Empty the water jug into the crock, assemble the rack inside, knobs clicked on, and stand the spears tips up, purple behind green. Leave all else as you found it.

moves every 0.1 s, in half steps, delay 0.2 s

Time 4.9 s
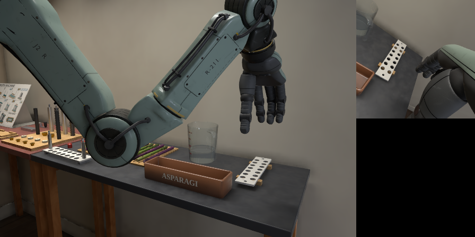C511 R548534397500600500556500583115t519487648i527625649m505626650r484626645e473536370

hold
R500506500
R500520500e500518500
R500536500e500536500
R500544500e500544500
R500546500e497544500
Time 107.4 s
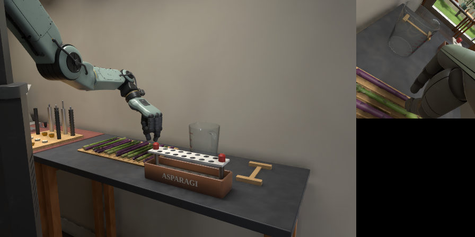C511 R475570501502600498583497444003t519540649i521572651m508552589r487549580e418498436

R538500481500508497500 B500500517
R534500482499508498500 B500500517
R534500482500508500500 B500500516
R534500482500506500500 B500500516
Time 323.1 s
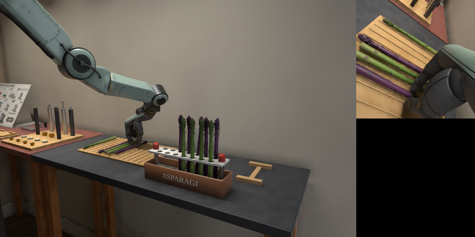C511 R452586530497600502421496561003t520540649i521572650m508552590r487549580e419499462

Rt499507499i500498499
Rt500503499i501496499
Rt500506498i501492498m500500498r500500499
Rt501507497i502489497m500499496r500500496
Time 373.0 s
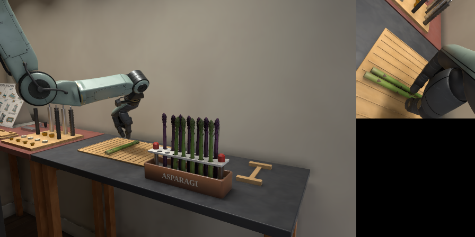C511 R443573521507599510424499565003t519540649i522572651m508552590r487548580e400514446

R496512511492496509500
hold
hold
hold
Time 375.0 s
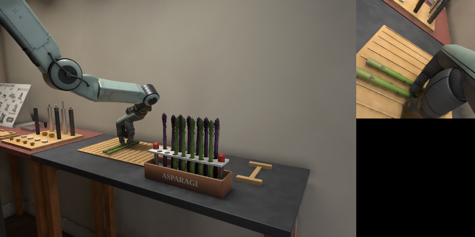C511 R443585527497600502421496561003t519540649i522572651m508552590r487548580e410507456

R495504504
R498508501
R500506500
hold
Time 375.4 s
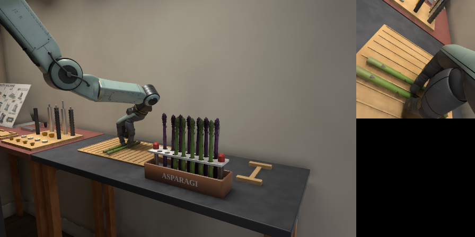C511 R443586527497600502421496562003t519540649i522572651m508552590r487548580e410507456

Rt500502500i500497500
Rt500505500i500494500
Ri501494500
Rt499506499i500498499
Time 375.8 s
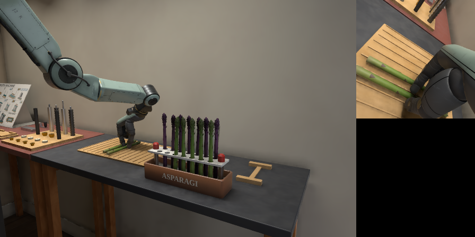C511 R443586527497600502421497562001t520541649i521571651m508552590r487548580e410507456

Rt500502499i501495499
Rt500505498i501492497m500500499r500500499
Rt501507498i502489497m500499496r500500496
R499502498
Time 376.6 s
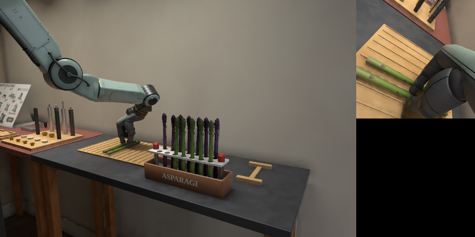C511 R443585527497600502421496561000t520543649i522568651m508552585r487548575e410507456

R516500491
R511510494m500501497r500501498
R504516499t500506498i500494498
R500512500t500502499i500498499m500500501r500500501
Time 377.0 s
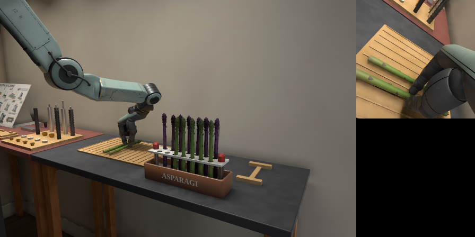C511 R445584526497600502421496562000t520543649i522567651m508552580r487549571e412506456

Rt500499500i500501500
hold
Rt500499500i500501500
Rt500499500i500501500
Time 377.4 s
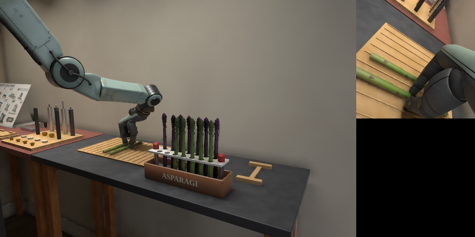C511 R445586526497600502421496562000t520542649i522568651m508552581r487549572e412506456

Rt500497500i500502499
Ri500502500
Rt500496501i500502500
Rt500502500i500495499m500500508r500500507
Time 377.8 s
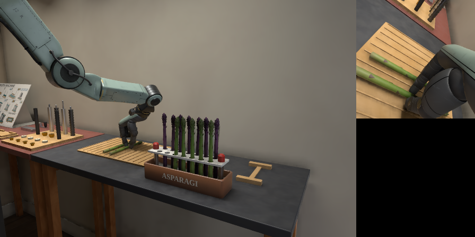C511 R445586526497600502421496562000t520542648i522570651m508552581r487549572e412506456

Rt500505499i501492498m500500505r500500504
Rm500501499r500501499
Rt500505499m500500496
Rm500500496r500500497
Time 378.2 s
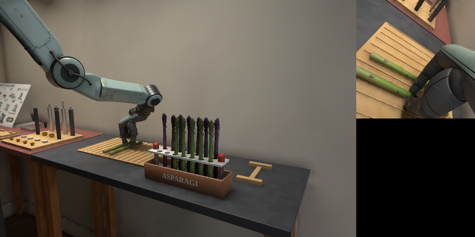C511 R446586526497600502421497562000t520542648i522568650m508552586r487549577e412506456

Rm500500496r500501497
Rr500501497
R499502498
R499498498
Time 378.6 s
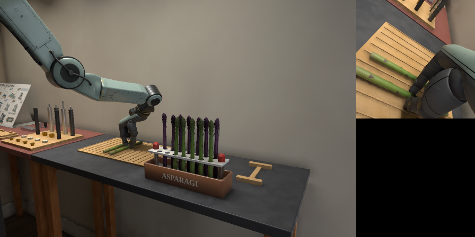C511 R446586526497600502421497562000t520542648i522568650m508553580r487550571e412506456

R500490500m500501499r500501499
R500480500
R500474500
R498472501
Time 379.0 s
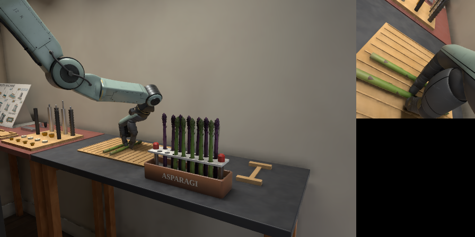C511 R446584526497600502421496562000t520542648i522568650m508553578r487551570e411507456

R498480501
R499492498
hold
hold
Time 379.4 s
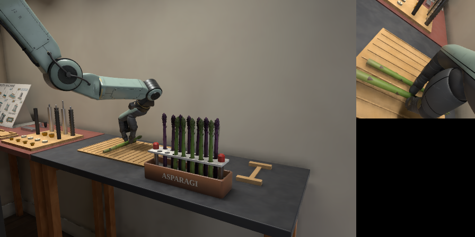C511 R445579526497600502421496561000t520542648i522568650m508554578r487551569e410507455

hold
R502488496503502498500
R506476491507504492500t501506498
R509466478510506487500
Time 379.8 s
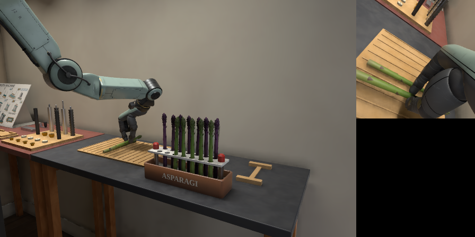C511 R446578525498600503422496562000t520542648i522568650m508554578r487551569e409508454

R510460467515508484500
R514458455518508481500
R519460446520510480500
R522458439519512478500
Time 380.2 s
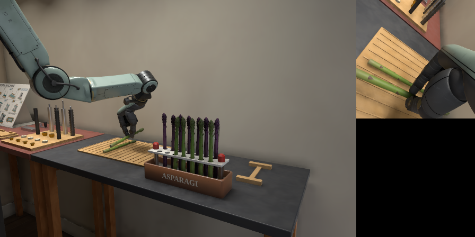C511 R449570519510599514425498566000t520542648i522568650m508554578r487551569e401515443

R526456431519512476500
R529456421522512473500
R529458416522514473500
R529458416522514473500
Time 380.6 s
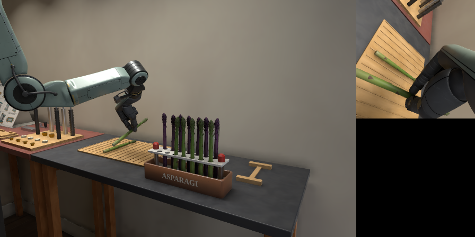C511 R455560504529592528431500573000t520542648i522568650m508554578r487551569e388521430

R529460416520514473500
R531460414520516473500
R531462414520516473500
R531464414520516470500
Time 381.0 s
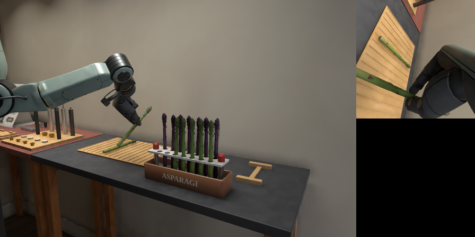C511 R462550486550578538440500580000t520542648i522568650m508554578r487551569e375523421

R531464417520516470500
R530466420518516471500
R533470423518516471500
R531472427518516471500
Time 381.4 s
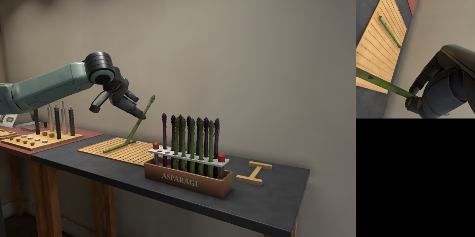C511 R470541468569559542449499586000t520542648i522568650m508554578r487551569e365523420

R533476430518518471500
R535482436520518473500
R538488444520518473500
R541496454518518471500
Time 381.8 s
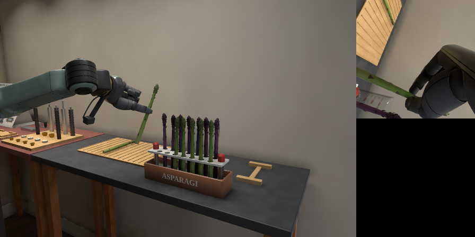C511 R477534453584537540459495591000t520542648i522568650m508554578r487551569e361523421

R542506466518516471500
R540514477518516474500
R535520486515514476500
R525522494513512480500
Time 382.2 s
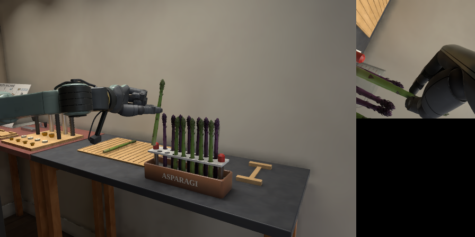C511 R487534445593513533468488594000t520542648i522568650m508554578r487551569e362523422

R516520498510510487500
R507514500505506494500
hold
R500502500
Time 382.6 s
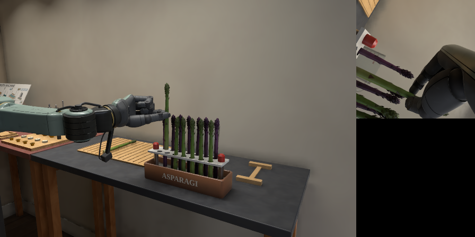C511 R491537444596501528473484595000t520542648i522568650m508554578r487551569e363523421

hold
hold
R500502497
R502506496
R502512496
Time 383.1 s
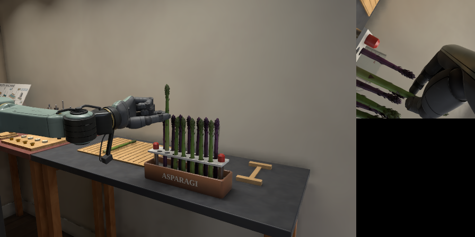C511 R491538443596501527473484595000t520542648i522568650m508554578r487551569e363523421

R500516500
R500512500
R500504500
hold
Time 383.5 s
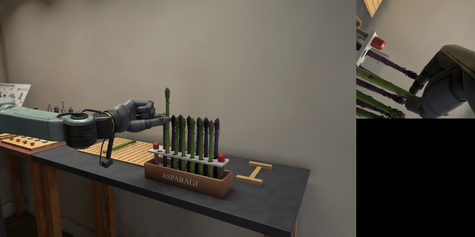C511 R491541443596501527473484595000t520542648i522568650m508554578r487551569e364523421

hold
R498514501499500498500
R498530501
R500544503
R500554503499500498500
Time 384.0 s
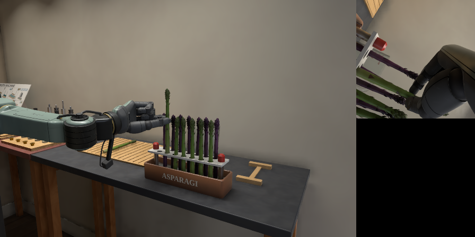C511 R491543443596501527473485595000t520542648i522568650m508554578r487551569e365523421

R498554501
R498548501
R500540500
R500532500
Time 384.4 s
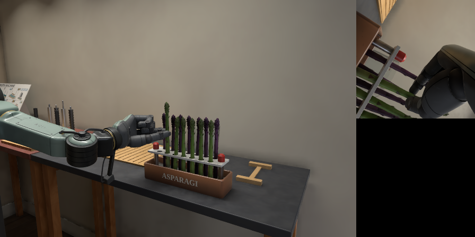C511 R491554443596499527473486595000t520542648i522568650m508554578r487551569e368523420

R499524498498500501500
R500518500
R500510500
Rt502506498i500495498
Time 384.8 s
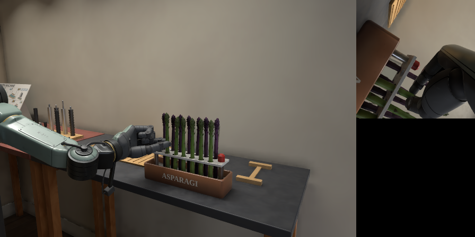C511 R491561443596500527473486595000t520542648i522568650m508554578r487551569e370523419

hold
hold
R500500500t501504499i501496499
Rt500501500i500499500
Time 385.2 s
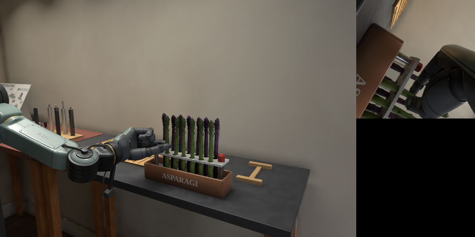C511 R491562443596500527473486595000t521543648i522568650m508554578r487551569e370523419

Rt500499500i500501500
hold
Rt500499500i500501500
Rt500499500
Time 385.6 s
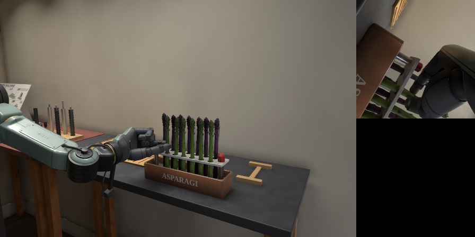C511 R491562443596500527473486595001t520541648i522569650m508554578r487551569e370523419

Rt500497500i499503500
Rt500496500i499504500
Ri499505500m500500502r500499503
Rm500499506r500498506
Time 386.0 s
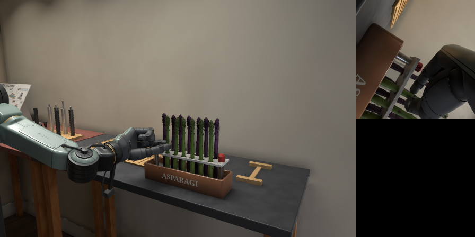C511 R491562443596500527473486595004t520539648i521571650m508554578r487551569e370523419

R497500500m500500505r500499506
R482500496t499500501m500499508r500499506
R466500491i500497500m500500507r500499505
R454498489498498501500t499501500i500498499
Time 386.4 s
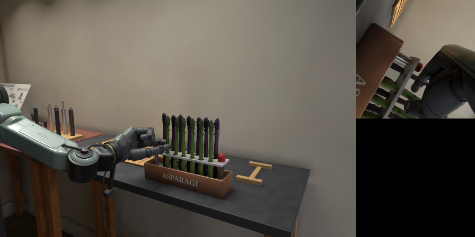C511 R490562443596500527473486595008t520537648i521575650m508553584r487550575e369523419

R448496491496496505500t500505499i501494499m499500500r500499500
R448492504492492513500t500502500i500499500m499500500r500500501
R452486519487486520500t500501500r499500500
R452486533484484525500t500505499i500496499m500500498r500500498
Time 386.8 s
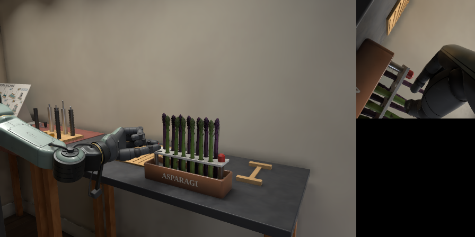C511 R480561441595504530471487595003t519539648i521571650m508553589r487548579e360523423

R453488548482482526500t500501500i500501500m500500501r500500501
R458492557482482526500m500500501r500500501
R462496563483482528500
R467500570483482528500
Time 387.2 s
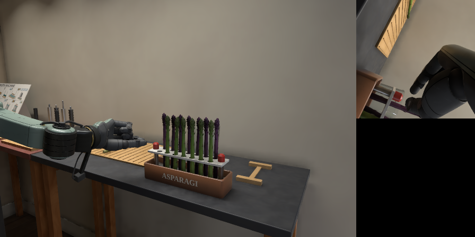C511 R469559450588526539461493592001t520542648i521571650m508553589r487548579e351521425

R469504576482482529500
R471506579482480529500
R473506580483480528500
R474508582482482526500
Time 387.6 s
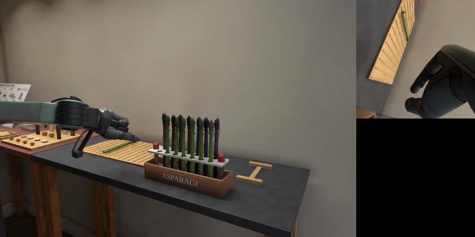C511 R461561466575550544451497587003t519541649i521572650m508553590r486548580e351521420

R475508584480482527500
R475508586479482528500
R473508588479484528500
R473508588480484527500
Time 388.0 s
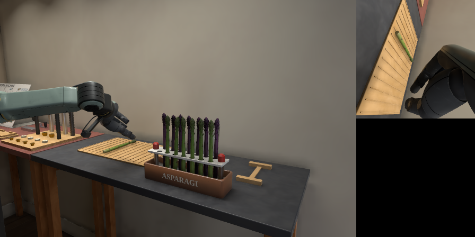C511 R454563484557570543441499581003t519540649i521572650m508553590r486548580e361523417

R472508586480484527500
R472510586479486528500
R473510585477486530500
R474512582476486528500
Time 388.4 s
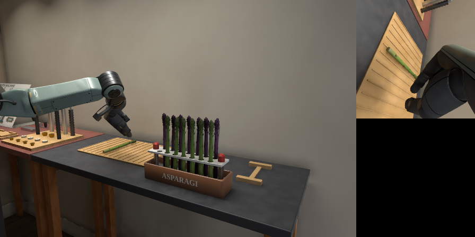C511 R447566503538586534433500574003t519540649i521572650m508553590r486548580e377523424

R476514578478486527500
R477518572478486527500
R479520566476488525500
R483522550478490521500
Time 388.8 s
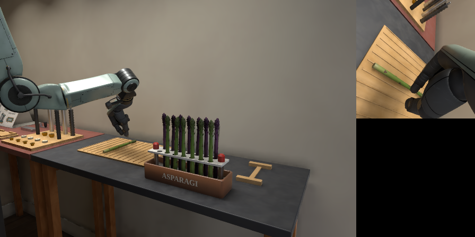C511 R441570519517597520426499568003t519540649i521572650m508553590r486548580e393518439

R488522537482492519500
R491518524488494514500
R495512514492496509500
R498506504496498505500
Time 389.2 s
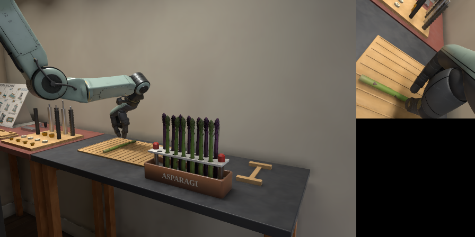C511 R437575529500600504422498563003t519540649i521572650m508553590r486548580e403511453

R498502501
hold
hold
R505506506
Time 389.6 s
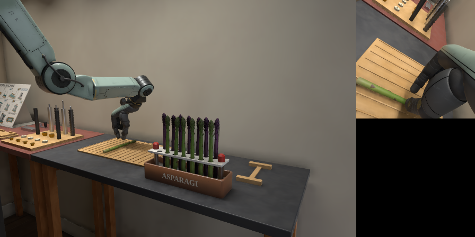C511 R436577530497600501421497561003t519540649i521572650m508553590r486548580e404510455

R509514516
R510520520
R509522516
R506522511
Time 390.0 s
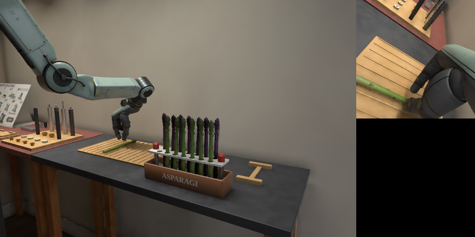C511 R437579532497600502421497562003t519540649i521572650m508553590r486548580e407508457

R502520506
R501516502
R502512499
R506506495
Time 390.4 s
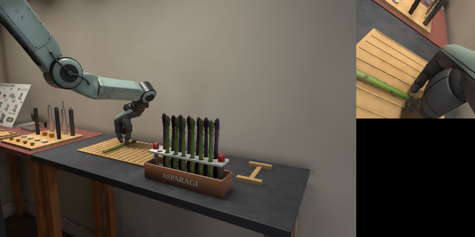C511 R438584534497600501421497561003t519540649i521572650m508553590r486548580e409506460

R511502494
R503500498
R496502501
R494506502
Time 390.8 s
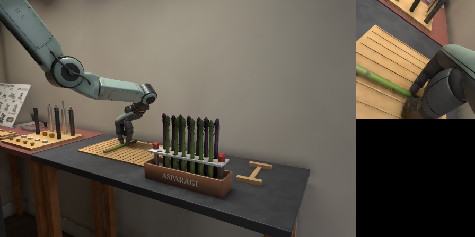C511 R440585534497600502421497562003t519540649i521572650m508553590r486548580e410505460

R498508501
hold
hold
R500504500t500501500i500499500
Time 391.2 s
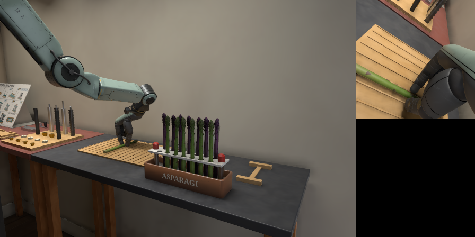C511 R439586534497600502421497562003t520541648i521572650m508553590r486548580e410505460

Rt499504500i500496500
hold
Rt499504500i499500500
Rt500504500i500501500
Rt500505500
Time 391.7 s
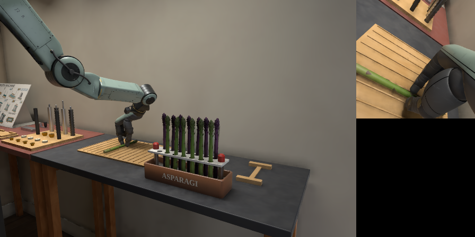C511 R439586534497600502421497562000t519543649i521571651m508553590r486548580e410505460

Rt500505500
Rt500503499i501495499m500500499r500500499
Rt500505498i501491498m500500496r500500497
Rr500500496
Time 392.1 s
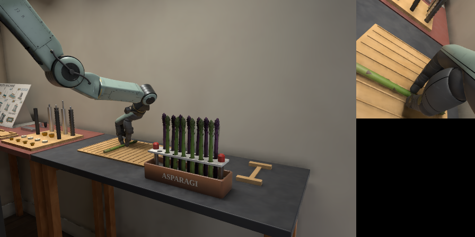C511 R440585534498600502421497562000t520546649i521572651m508553590r486548580e410505460

Rt500507498m500500496r500500496
R499500498m500500496r500500497
R500496500r500500497
R502492499m500500496r500501497
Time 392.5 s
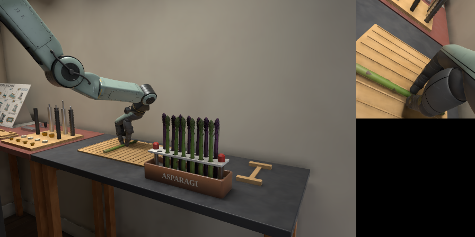C511 R439585534497600502421497561000t519545649i521570651m508553584r486548575e410505460

R505488496
R511492492m501500496r500501497
R516500491
R512510493
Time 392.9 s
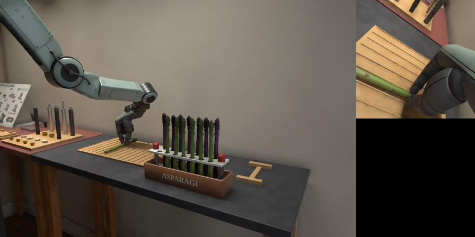C511 R440584533497600502421497561000t519546649i521569650m508553580r486550571e410506459

R506516498t501505498i501495498m500500499r500501499
R500510500t500502500i500498500m499500500r500501500
Rt500499500i500501500m500500501r500500501
Rm500500501r500499501
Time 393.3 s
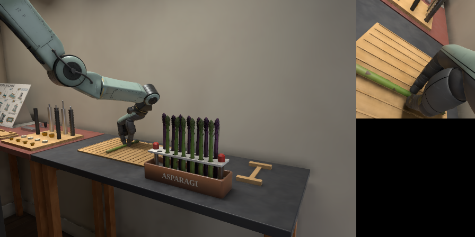C511 R442585532497600502421496562000t519546649i521570650m508553578r486551570e412504460

Rt500499500i500501500
Rt500499500
Rt500502499i500497499m499499510r500499509
Rt501506499i501493498m500499508r500499507
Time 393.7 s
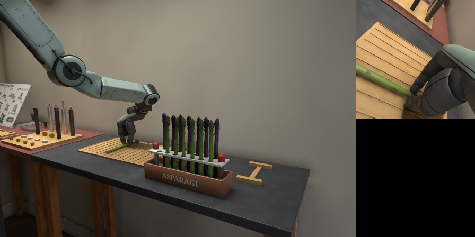C511 R442586532497600502421497562000t519544649i521572651m508553579r486550571e411505460

Rt501507498i501492497m500500502r500500501
Rm500500496
Rt501507498i501493498r500500497
Rm500500496r500501497
